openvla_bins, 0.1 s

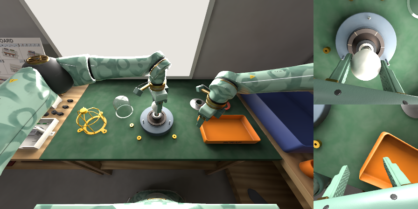R 223 74 496, 1 65 76, 76 -50 42, 68. L 1 7 510, -1 65 76, -34 -71 61, 53. Base. Head 0 49. Camera 526, 0 -66 -75

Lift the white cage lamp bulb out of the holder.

110 123 130 128 126 126 157 115 126 119 128 128 128 109 128 128 128 128 128
